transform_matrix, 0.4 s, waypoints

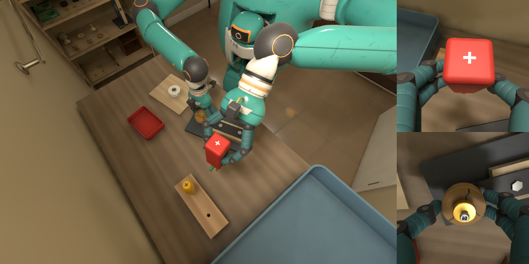R 468 -7 67, 0 3 -100, 9 100 3, 52, tips 0 -35 146, 12 34 147, -12 34 147. L 640 167 287, 70 -4 -71, -8 -100 -2, 36, tips 0 31 145, 12 -22 146, -12 -22 146. Base. Camera 772 230 675, -34 -30 -89, -55 83 -7
right matrix: -0.996 0.087 0.004 0.468 0.087 0.996 0.028 -0.007 -0.002 0.028 -1.000 0.067; gripper: 0.052; thumb: 0.000 -0.035 0.146; index: 0.012 0.034 0.147; middle: -0.012 0.034 0.147
left matrix: 0.708 -0.083 0.701 0.640 -0.077 -0.996 -0.041 0.167 0.702 -0.025 -0.712 0.287; gripper: 0.036; thumb: 0.000 0.031 0.145; index: 0.012 -0.022 0.146; middle: -0.012 -0.022 0.146
base: 0.000 0.000 0.000

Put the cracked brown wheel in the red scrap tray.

right gripper: 0.034; thumb: 0.000 -0.027 0.144; index: 0.012 0.028 0.146; middle: -0.012 0.028 0.146
left matrix: 0.708 -0.083 0.701 0.640 -0.076 -0.996 -0.041 0.167 0.702 -0.024 -0.712 0.288; gripper: 0.021; thumb: 0.000 0.005 0.136; index: 0.012 -0.001 0.138; middle: -0.012 -0.002 0.138
